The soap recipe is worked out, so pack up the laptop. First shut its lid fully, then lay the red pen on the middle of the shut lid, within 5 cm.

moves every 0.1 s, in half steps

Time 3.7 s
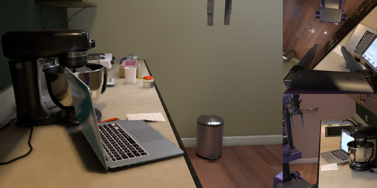C515 R566507500500600500422500438080e618468433

hold
R490502496
R477506490
R457510479
R440514468
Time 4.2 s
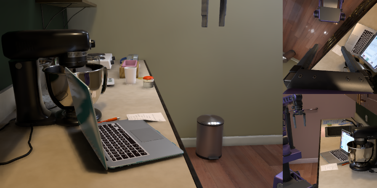C515 R559508496500600500422500438080e617468434

R426518458
R419522452500502502500
R416522446497504504500
R416520442497506506500
R418520440497506506500
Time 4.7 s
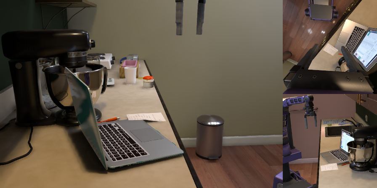C515 R536514482498600499420497440080e611470435

R421520437497506506500
R421522437495506507500
R423520435495508507500
R423520435497508508500
R424520431497508508500
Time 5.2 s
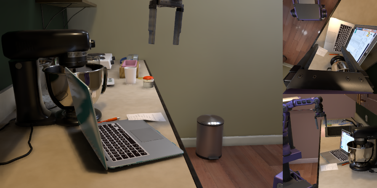C515 R515520464492600496416491446080e602472436

R426520431495508507500
R426522429495508507500
R428520430496508510500
R429520428496508510500
R429522426495508507500
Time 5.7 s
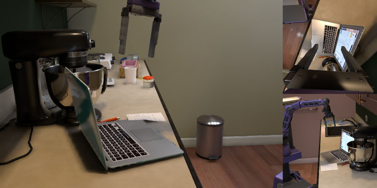C515 R494526444484598493413483454080e592475435

R429522426495508507500
R431522426497506506500
R433522426497506506500
R437524429497506506500
R442524432497504506500
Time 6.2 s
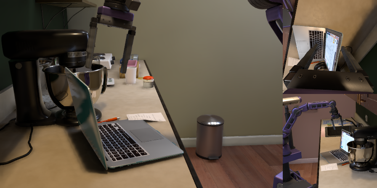C515 R476532423479597491411477460080e578482431

R452524444
R466522462500502502500
R481514479
hold
hold
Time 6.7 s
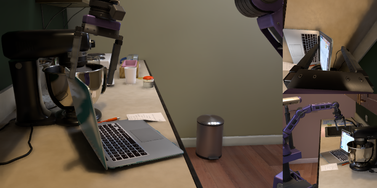C515 R470536416478597491411476461080e571487428

hold
hold
R498516498
R495534493500500502492
R493550493
R493554493498500502480
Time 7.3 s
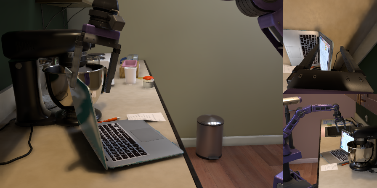C515 R469543415477597491411475461072e571487428

R491552494
R492544497500500502494
R494532497
R496520499500500500460
R498510500500500500460
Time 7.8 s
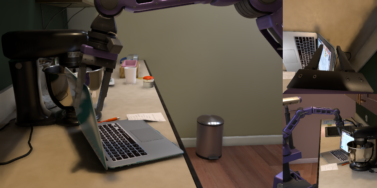C515 R467553414476597490412474461046e570488428

R500504500500500500461
hold
R494504497497500508500
R502504500491500517500
R513506506488500526500
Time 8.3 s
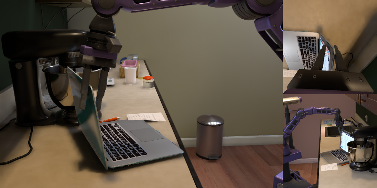C515 R469553415479597491411477460026e570488428

R526510512482500538500
R538514516479500545500
R547520520476500551500
R551526520476500551522
R555534521479500545500
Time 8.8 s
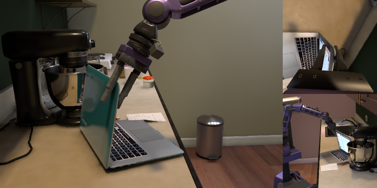C515 R482553420449583478424445466031e597473433

R557540523482500536525
R571542536491502517500
R575550538500502498500
R553542525501500492500
R521524509e506500513
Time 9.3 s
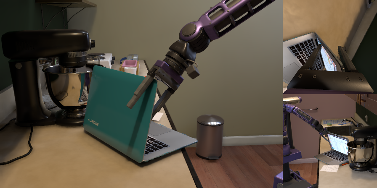C515 R497561427440576475431435469057e611469431

Re500502522
hold
R500502500498500502517e501502518
R519514509501500492500e505500509
R551532524508500477515e508498491
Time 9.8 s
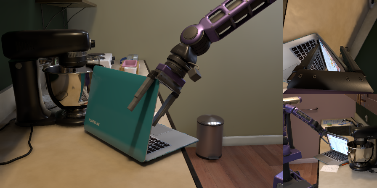C515 R499564428441577475430436469072e612469435

R567540527514500466500e504498490
R566542529517500460500
R557548525517500456500
R548554518520500455500
R544568517520502455500
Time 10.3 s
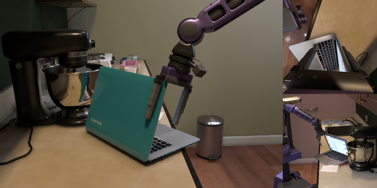C515 R513569435470595488414468460080e610469434

R559596524521504447500
R496502501500500498500
hold
hold
R502506498
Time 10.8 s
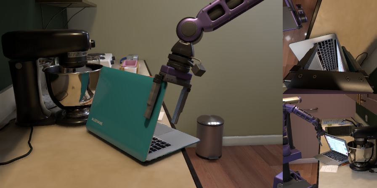C515 R513569435469594487415467460080e611470433

hold
R500504498503500496500
R502502498
R500500498
R498490498501496496500
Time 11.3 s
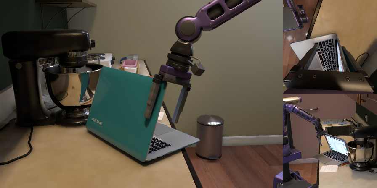C515 R513568435470595488414468460080e611469433

R497478495497492495500
R495472495491486492500
R493472495485480490500
R493476495484478489500
R495478495484476489487
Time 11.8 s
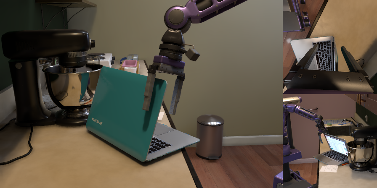C515 R512562434480595475418470450080e607471440

R495478495484476489500
R493478495485478492468
R493478493487482492500
R495482493491488494500
R497492495494494497500
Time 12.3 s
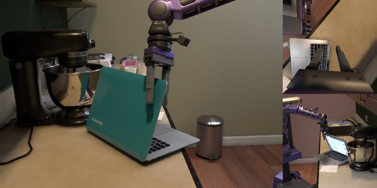C515 R510556433494592461426469440042e599476449

R500498498
hold
hold
R502500500500500502460
R502502498500502502460
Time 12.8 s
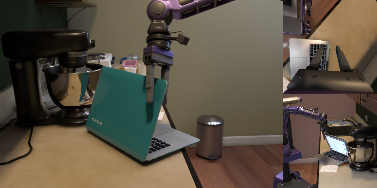C515 R510555433494591460427469440041e599476449

R495502493500504502466
R485502490500506500500
R473500481500510500500
R460502473500514498500
R450502470501516496500
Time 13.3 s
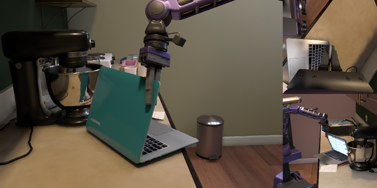C515 R505555428489591460423467446006e597476449

R447500467500518498500
R446500469500518498500
R450500474500514498500
R457500479500510500500
R470498485498506500500
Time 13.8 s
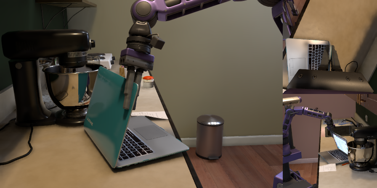C515 R491556421483591463414468461006e588480447

R487498494498500502500
R500500500497496506500
R506502503496496510500
R508502503496496512500
R508504503493498517500
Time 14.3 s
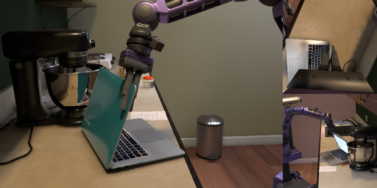C515 R490556420478589461415463462006e590479448

R509508506490500523500
R511510506490500523500e542486515
R513510506490498523500
R511510506490498523500
R507508505493500517500
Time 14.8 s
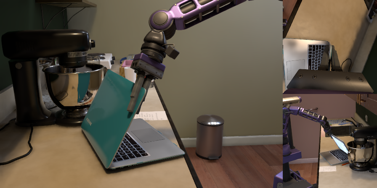C515 R494558422466583456421449465006e599476449

R502506502494500513500
hold
hold
hold
R504506503493498515500
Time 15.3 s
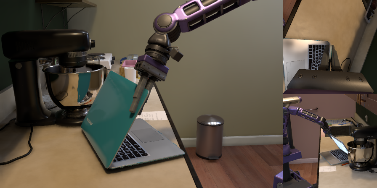C515 R495559423464582455422447466006e600475450

R511514506490498523500
R523522510485498530500
R528530513484498536500
R530534515484498536500
R526532512485496530500
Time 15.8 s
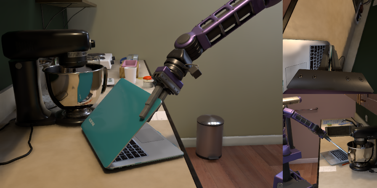C515 R502565426446566448438427473006e612477460

R520526511491496521500
R517522509494496511524
R520524511500498500500
R526530514506498489535
R532532513510500475500
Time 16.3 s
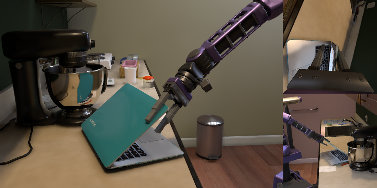C515 R507570428441559445444421475035e616482470

R536534516513500468521
R536534516518502464500
R534534516520504465515
R532530515524506465500
R530528513526506466500
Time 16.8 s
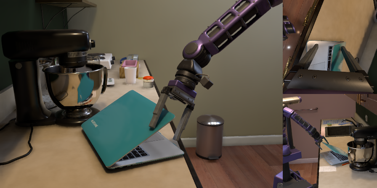C515 R516578432461582458423446466080e611473450

R527522510525506468500
R525520510523506469500
R521518507525506470500
R517518507529504470500
R515522507531504471500
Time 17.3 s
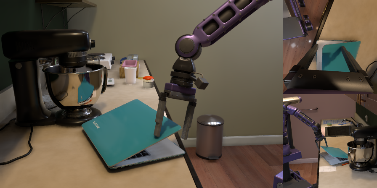C515 R520581435482596481411475461080e605471441

R515526507529504472500
R513534506524502478500
R513540506517500482500
R512540504510500487500
R510534504
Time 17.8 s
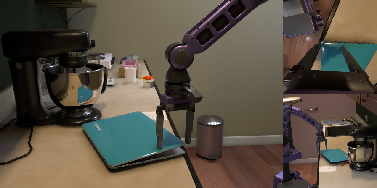C515 R523588436497600499408497460080e597474440

R508524501
hold
R506508501
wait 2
R506512501
R506518501
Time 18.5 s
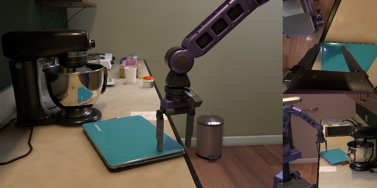C515 R523591436497600499408497461080e596474440

R506520501
R500500500500500500500
R502500500501500496500
hold
hold
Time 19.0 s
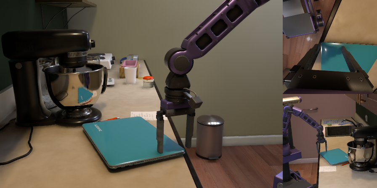C515 R523591436497600499408497460080e595475440

hold
hold
R502498502
R499484508502498498500
R489468518502494500500
R472460536503484507500
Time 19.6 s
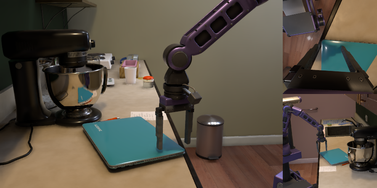C515 R522588438498600500409498458080e596474440

R459460554502472511492
R448470569504458513500
R441484580508448515486
R436494581507442519500
R436498581507440521487
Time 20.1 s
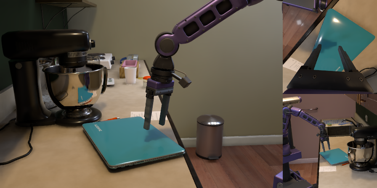C515 R507581456484599501435490425058e595477449

R438500581509438522500e495530570
R441500578509436522488
R441500578509436522500
R439500577509436522491
R439502577509436522500
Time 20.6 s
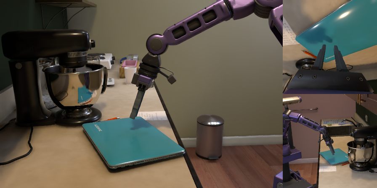C515 R491581478466594493491489401025e593489470

R439502579509438522500
R439502579507442519500
R439508579505448517500
R443516574506458515500
R449520565506466513500
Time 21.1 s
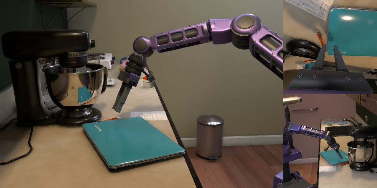C515 R474583500458588478542497409025e585514489

R460520548503480509500
R473520532501492504500
R487510516
hold
hold
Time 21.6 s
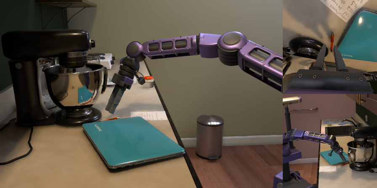C515 R468587508457587475551500414025e577525490

hold
R495502495500494500500
R490506488500490500500
R482512483500492500500
R483514481500494500500
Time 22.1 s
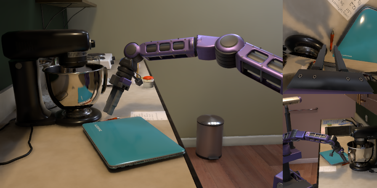C515 R466588506458587473555501417025e574528489

R488524486500496500500
R495530495
R498530500
R500524500
R500512500
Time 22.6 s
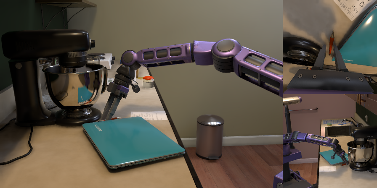C515 R464595504459587472557501418025e572531489

R500504500
R500502500500500500475
hold
hold
hold
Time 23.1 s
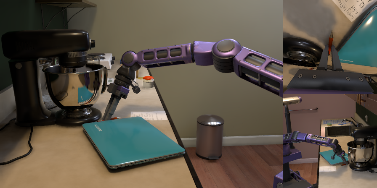C515 R464595504458586472557500418009e572531489

R500500500
R500490500
R500478500
R500460498e505486497
R503454494e507482497
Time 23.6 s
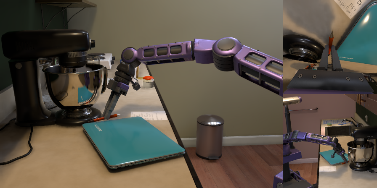C515 R464590504458587472557501418009e572529489

R503470496e504490499
R500490498e502496498
hold
hold
R508494485
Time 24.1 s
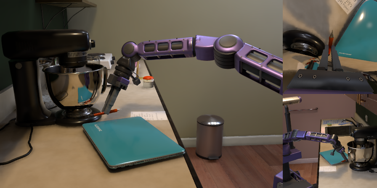C515 R465586503458587472557501418009e573528489

R517490468
R530484450
R537484433
R545486422500500502500
R546492416
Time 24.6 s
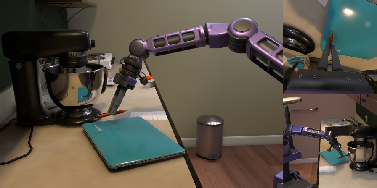C515 R473583488457586473556502417009e585513489

R548496415498500502500e550450492
R546502414
R545512420
R540520427
R531526448
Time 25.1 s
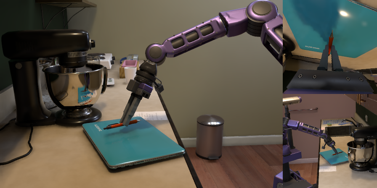C515 R484584468457586472556502417009e596500485

R520530465
R509526481
R503518492
R502508498
hold
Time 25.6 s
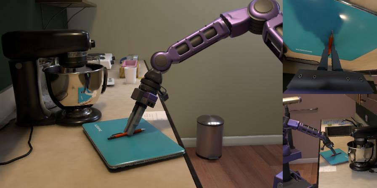C515 R488589461456585472556502417009e596499484

hold
R500500500500500500500
hold
hold
hold
R500500500500500500521
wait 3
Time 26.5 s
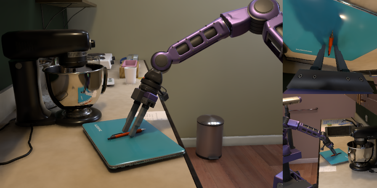C515 R488589461456585472556502417029e596499484

R500496500
R502484500
R508464501
R521442505
R533428509
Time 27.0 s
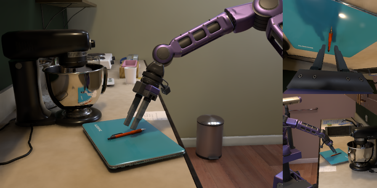C515 R490582461456585472556502417030e601495483

R541424511
R541432511
R533448509
R521466505
R510486502
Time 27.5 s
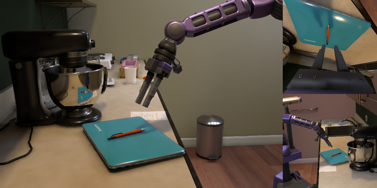C515 R500565464456585472556502417030e613488478

R502498500
hold
hold
hold
hold
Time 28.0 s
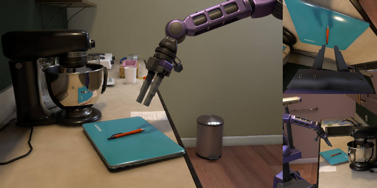C515 R500565464456585472556502417030e613488479

hold
hold
hold
